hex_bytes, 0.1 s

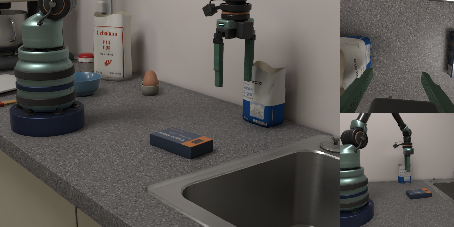R 148 289 1253, 1 100 0, -80 0 -60, 80. Camera 414, 0 29 96, 100 0 0

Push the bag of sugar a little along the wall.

8027EC8F0800800800001
